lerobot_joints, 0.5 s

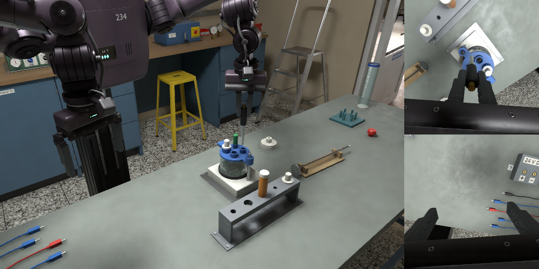R joints 131 53 -126 123 -76 19 148, 405 -233 307, 0 0 -100, 12 -99 0, 110. L joints 121 41 -121 107 -74 18 -83, 475 198 291, 1 0 -100, -82 -57 -1, 18. Torso joints 827. Base. Camera 943 -444 650, -62 62 -48, 71 70 -2
{"right_j1.pos": 131.2, "right_j2.pos": 52.9, "right_j3.pos": -125.6, "right_j4.pos": 123.0, "right_j5.pos": -76.3, "right_j6.pos": 19.0, "right_j7.pos": 147.7, "right_grip.pos": 100, "left_j1.pos": 120.6, "left_j2.pos": 41.2, "left_j3.pos": -120.7, "left_j4.pos": 106.9, "left_j5.pos": -73.9, "left_j6.pos": 18.2, "left_j7.pos": -83.0, "left_grip.pos": 16, "t1.pos": 826.6, "forward.pos": 0.0, "left.pos": 0.0, "turn_left.pos": 0.0}

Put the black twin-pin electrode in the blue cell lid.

{"right_j1.pos": 131.1, "right_j2.pos": 52.8, "right_j3.pos": -125.7, "right_j4.pos": 122.9, "right_j5.pos": -76.3, "right_j6.pos": 18.9, "right_j7.pos": 147.6, "right_grip.pos": 100, "left_j1.pos": 120.1, "left_j2.pos": 50.8, "left_j3.pos": -124.2, "left_j4.pos": 113.0, "left_j5.pos": -73.4, "left_j6.pos": 12.7, "left_j7.pos": -86.8, "left_grip.pos": 0, "t1.pos": 826.7, "forward.pos": -0.1, "left.pos": 0.0, "turn_left.pos": 0.0}
